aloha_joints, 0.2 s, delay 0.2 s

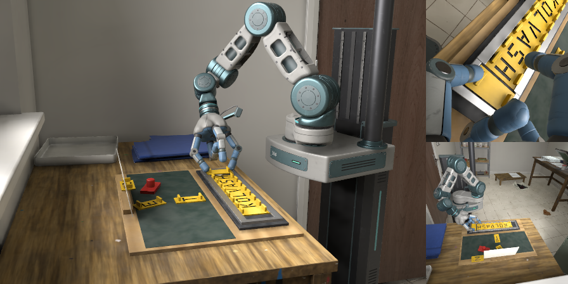R joints -56 117 31 117 -46 53 -14, 403 24 40, 16 60 -78, 97 -26 0, 53, tips 0 -38 157, 62 0 158, 0 35 158, 24 0 98. Torso joints 528. Camera 1048 1141 425, -48 -85 -24, -87 49 1
[-0.972, 2.051, 0.536, 2.038, -0.806, 0.932, -0.243, 0.33, 0.000, -0.038, 0.157, 0.062, 0.000, 0.158, 0.000, 0.035, 0.158, 0.024, 0.000, 0.098, 0.528]

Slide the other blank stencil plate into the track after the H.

[-0.973, 2.051, 0.535, 2.039, -0.806, 0.931, -0.243, 0.50, 0.000, -0.054, 0.157, 0.062, 0.000, 0.158, 0.000, 0.047, 0.158, 0.023, 0.000, 0.098, 0.529]
